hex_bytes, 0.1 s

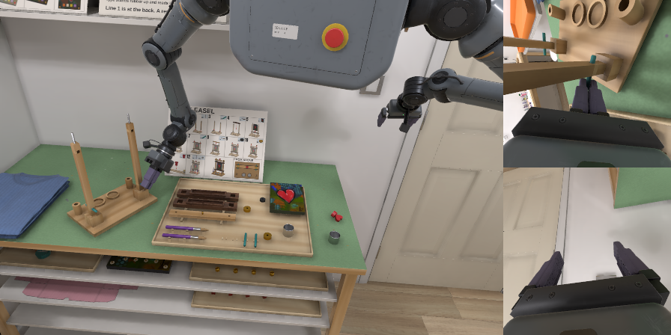R 535 459 1099, 14 76 64, -99 9 11, 94. L -349 707 1002, -43 70 -58, 41 72 56, 7. Base. Camera 1593, 3 52 85, 100 -5 0

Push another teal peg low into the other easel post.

80080080080080080000081F800801800800800C3B800800800
